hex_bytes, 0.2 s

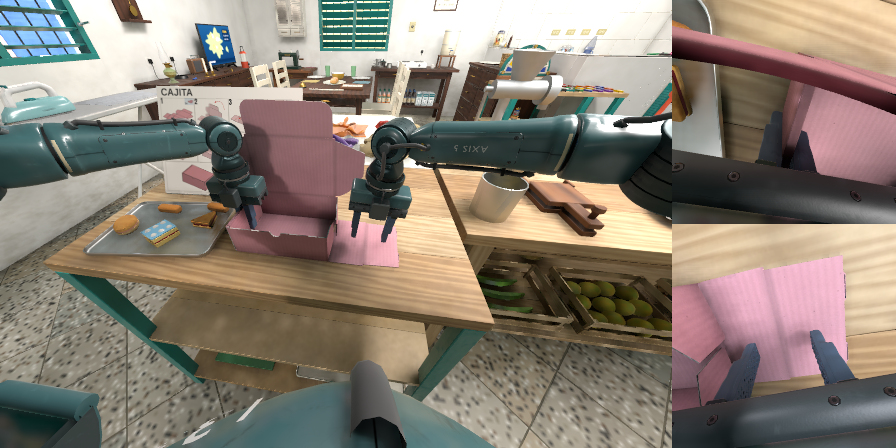R 74 335 370, -10 99 4, 99 10 -13, 56. L -212 348 423, 0 100 2, 99 0 -14, 6. Base. Camera 1191, 0 64 77, 100 0 0

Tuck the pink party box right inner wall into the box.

84E93E8937647E58182E6800800800800800800FEC800800800
